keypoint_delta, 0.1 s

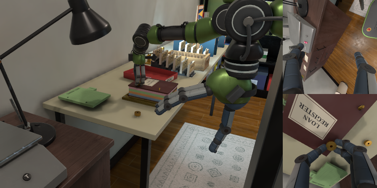R -3 394 1086, 1 100 -1, 27 -1 -96, 17, tips 0 -15 144, 12 21 147, -12 16 146. L 109 260 447, -59 81 6, 81 59 -6, 126, tips 0 75 145, 12 -74 147, -12 -74 147. Base. Camera 1286, 1 39 92, 100 -3 0

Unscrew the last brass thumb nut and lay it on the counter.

R502500500482500497516501506t500498500i500501500m500501500 L500500500500500500500500501 B500500500
